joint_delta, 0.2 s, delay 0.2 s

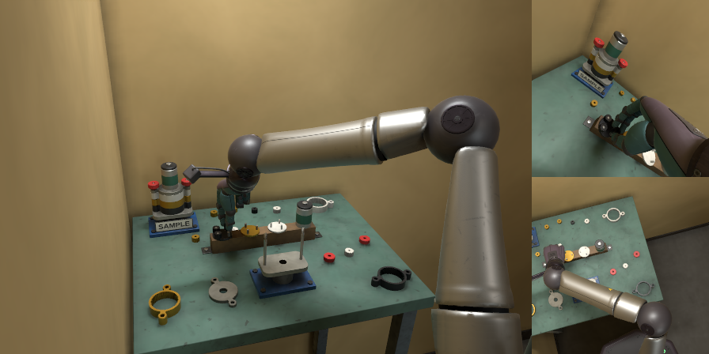R joints 30 40 63 90 -72 52 66, 630 99 77, 0 0 -100, 98 -17 0, 6, tips 16 36 124, 24 58 126, 7 56 125, -10 42 56, -22 42 51. Torso joints 554. Base. Camera -135 406 585, 80 -42 -43, -45 -89 2

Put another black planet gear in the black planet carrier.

R495504490508490490513494t501511497i498494498m500495498r500500500l501499500 B500500500
